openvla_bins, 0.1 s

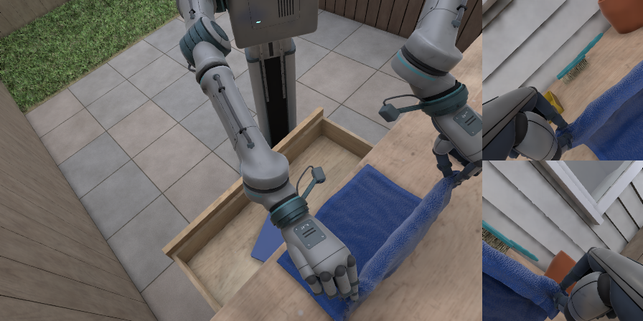R 166 204 455, 42 85 30, 29 19 -94, 0, tips 16 45 120, 16 60 122, 7 33 70, -8 29 64, -17 31 56. L 381 27 524, 26 62 74, -56 -54 64, 0, tips 16 -43 120, 19 -58 122, 7 -33 70, -8 -29 64, -17 -31 56. Camera 799, -17 -55 -82

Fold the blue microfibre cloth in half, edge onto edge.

127 128 137 139 122 131 0 128 128 128 128 128 128 128 128 128 128 128 128 128 128 128 125 129 137 131 124 130 1 128 128 128 128 128 128 128 128 128 128 128 128 128 128 128
